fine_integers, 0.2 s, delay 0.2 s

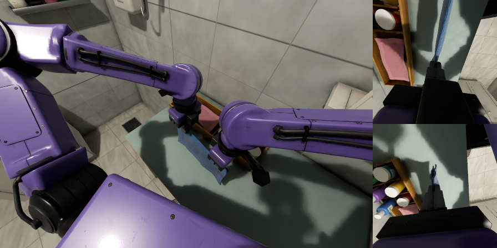R 289 -19 989, 0 0 -100, -88 47 0, 4. L 368 130 989, 1 -1 -100, -89 47 -1, 4. Base. Head 22 54. Camera 118 26 1390, 55 22 -81, 38 -93 0
28860,-1920,98853,-16203,26885,-40,430,36774,13044,98866,-16212,26835,-162,434,0,0,0,3855,9421

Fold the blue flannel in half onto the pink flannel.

34441,3226,99500,-16644,26289,-621,182,41859,18523,99516,-16631,26329,-699,300,1,0,5,3851,9420
